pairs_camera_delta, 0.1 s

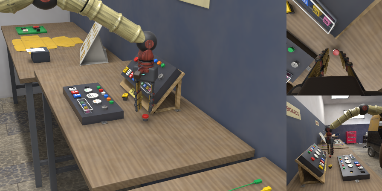R 5 46 1531, -3 92 39, 94 16 -31, 39. Camera 1545, 2 -92 -38

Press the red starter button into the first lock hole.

position x=+6 y=+4 z=-5 rotation rx=-0.5 ry=+0.6 rz=-0.2
